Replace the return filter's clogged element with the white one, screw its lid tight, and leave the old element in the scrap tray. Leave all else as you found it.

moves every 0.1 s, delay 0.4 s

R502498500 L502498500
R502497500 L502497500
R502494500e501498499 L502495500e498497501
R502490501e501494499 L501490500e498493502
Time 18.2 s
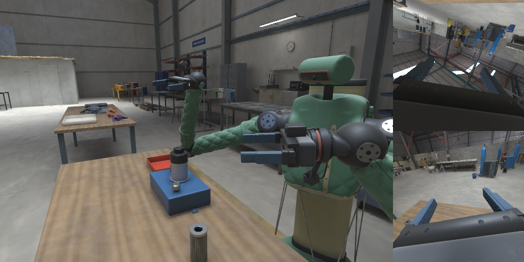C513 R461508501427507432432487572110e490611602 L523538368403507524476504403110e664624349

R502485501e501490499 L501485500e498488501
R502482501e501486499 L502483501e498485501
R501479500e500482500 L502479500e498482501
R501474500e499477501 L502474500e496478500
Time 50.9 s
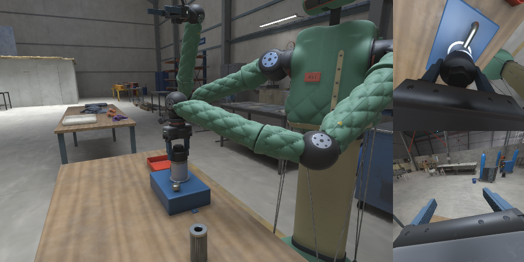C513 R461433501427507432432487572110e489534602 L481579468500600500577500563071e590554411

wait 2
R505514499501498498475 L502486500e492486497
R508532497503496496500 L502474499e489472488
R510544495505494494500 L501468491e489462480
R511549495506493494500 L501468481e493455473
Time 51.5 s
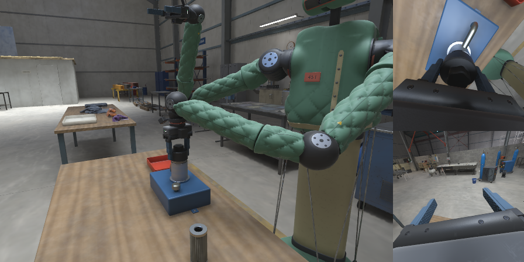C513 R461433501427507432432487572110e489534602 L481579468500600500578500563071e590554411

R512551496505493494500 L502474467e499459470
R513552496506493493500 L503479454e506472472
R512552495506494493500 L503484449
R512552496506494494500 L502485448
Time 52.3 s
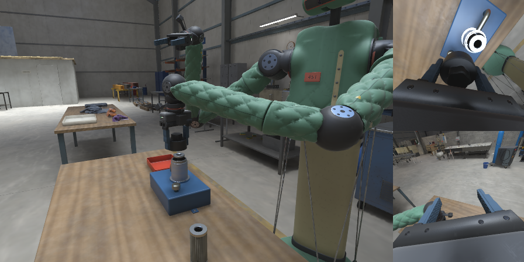C513 R467468498441526424420490559085e504563598 L481562449500600500578500563071e591532391

R512552496507494494500 L502487448
R512552496508494495500 L502486447
R512551497508493495500 L502486449
R512553497508493495500 L502486447
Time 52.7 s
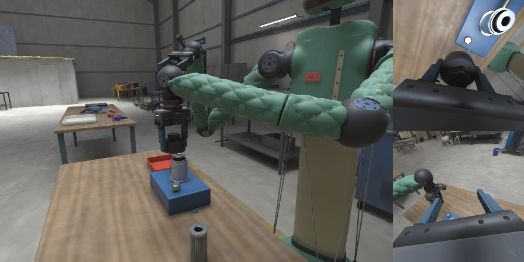C513 R472492496451538421414492550085e519578600 L481557427500600500578500563071e596527381

R511552498508494496500 L502486449
R511551498508494496500 L503487449
R511552497508494496500 L502486448
R511552495508494496500e518506508 L502486447
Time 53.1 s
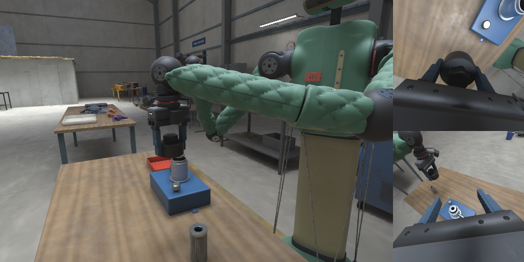C513 R476515494463550422409495540085e533586605 L480552404500600500578500563071e601521373

R510550489508494496500e510504503 L503486448
R508548483508494496500e500501499 L503486449
R504541475508494497500e487497493 L502489459
R501535470508494498500e477496486 L502491469
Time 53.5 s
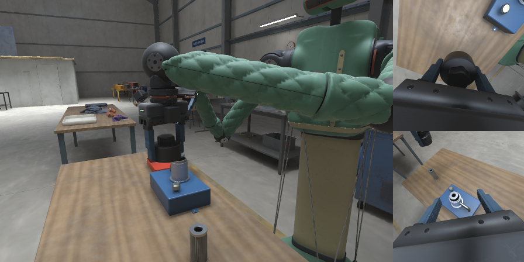C513 R480538493473561425405497531085e546590611 L480547381500600500578500563071e604514368

R500524471507495498500 L502494483
R500515476505496499500
R500506486
R501500495501500500500 L502497501
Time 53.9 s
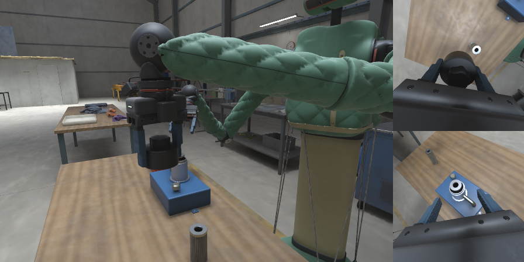C513 R483560485484570431403499522085e548591611 L480542360500600501578499563071e605508365

hold
R502497501500500500500
hold
hold
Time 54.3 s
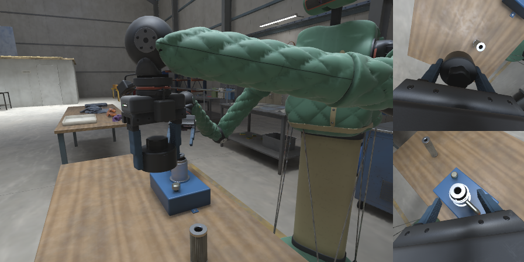C513 R482568475489576436401499517085e540589606 L480542356500600500578500563071e605506365

L501499500
R502497500
hold
hold
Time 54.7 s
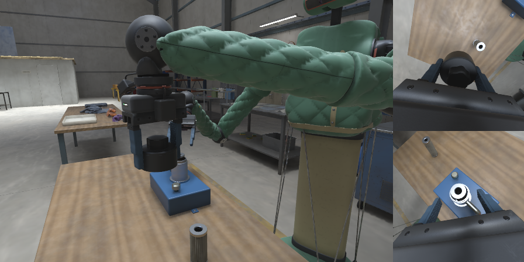C513 R482568475489576436401500517085e539589606 L480541356500600500578500563071e605506365

R502498501
hold
R501503497500500500485
R500513489
R500518485
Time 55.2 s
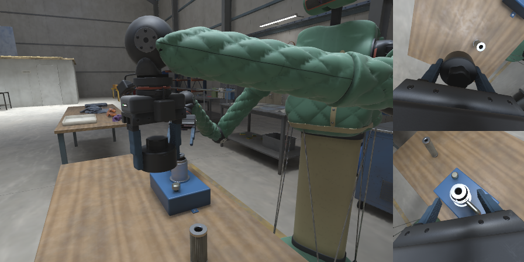C513 R482567475489576436401500517085e539589606 L480541356500600500578500563071e605506365

R500517485 L502499500
R500514487
R500511490
R502506494
hold
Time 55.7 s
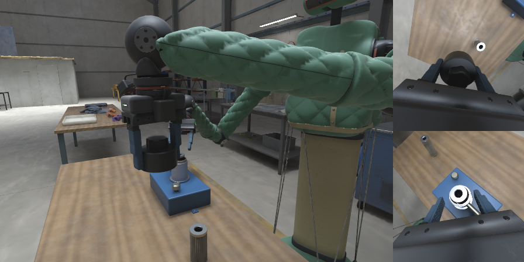C513 R482573471489576436401500517070e540591604 L480542356500600500578500563071e605506365

R501499500
R501499500500500500460
R501499500500500500460
R502498500500500500460
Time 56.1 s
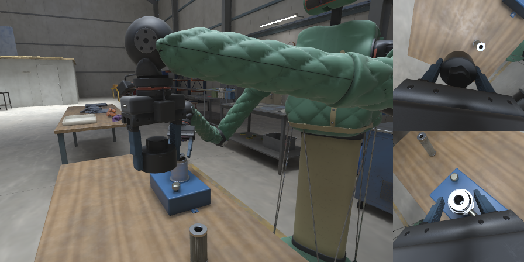C513 R481578466489576436401500517070e540592601 L480542356500600500578500563071e605506365

R502498500500500500460
R501497500500500500490e498502494
R501492501500500500490e496501493
R502485501500500500490e491499493
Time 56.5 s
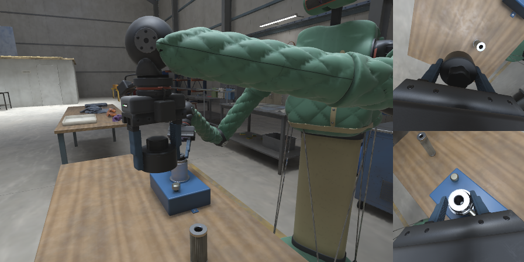C513 R481578466489576436401500517045e540593601 L480542355500600500578500563071e605506365

R502476500e485495492
R501468500e480493490
R501461500e476490488
R502459500e474489488
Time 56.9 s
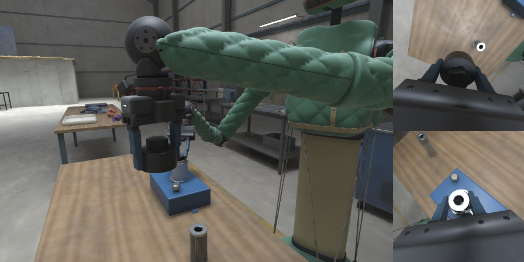C513 R481577466489576436401500517045e540593601 L480542355500600500578500563071e605506365

R502463500e476489488
R502470500e481492490
R501482501
R501493501
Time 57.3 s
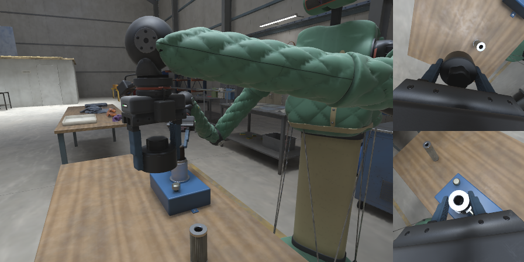C513 R481565466489576436401500517045e533590598 L480542355500600500578500563071e605506365

hold
hold
R495501514500505501500
R488504530500510501500
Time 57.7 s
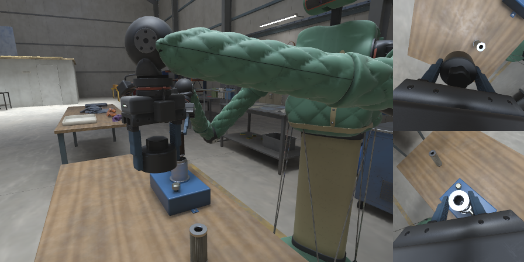C513 R481554466489576436401500517045e526586596 L480542356500600500578500563071e605506365

R484505542499513500500e526507522
R483506547499516500500e530508521
R481507549500517500500e530508520
R481507548501517500500e528507517
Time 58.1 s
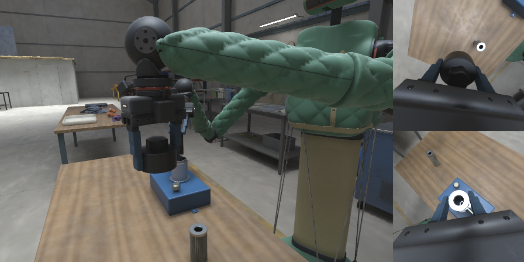C513 R479555470486576437402500522045e527586597 L480542355500600500578500563071e605506365

R480507548501517500500e527507515
R480507550500517501500
R480507551500517501500
R481508551500517500500
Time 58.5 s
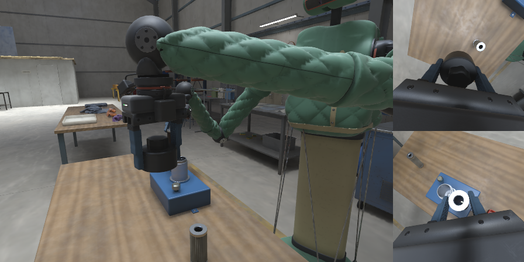C513 R472558490472576441410500543045e541589608 L480541356500600500578500563071e606506365

R481511550501517500500
R482514547501517500500
R483517543500516500500e524509499
R485521539500515500500e524511495
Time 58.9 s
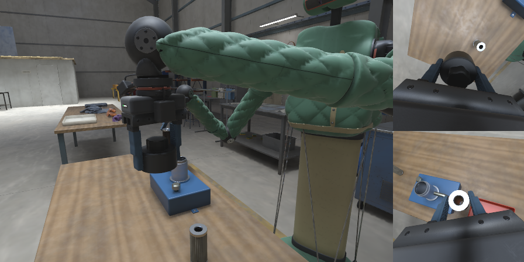C513 R463561512458576450423500564045e555592615 L480542355500600500578500563071e605506365

R488525532500514501500e523512493
R491530525500514501500
R495534517500513500500
R497536511500511500500
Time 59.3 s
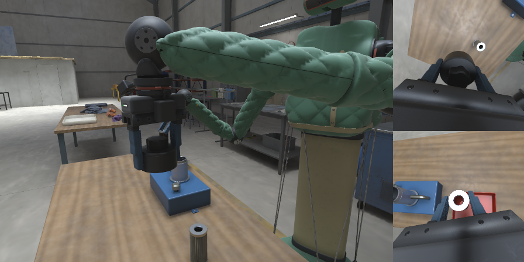C513 R456569531448576461440500580045e567595617 L480542356500600500578500563071e605506365

R499535505
R500533502
R501525500
R502516500
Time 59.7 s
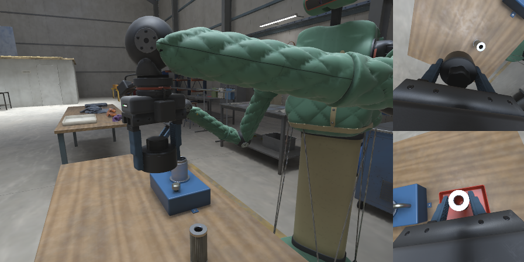C513 R452582541441576471456500590045e579600614 L480542355500600500578500563071e605506365

R502507500
R502500500
hold
hold
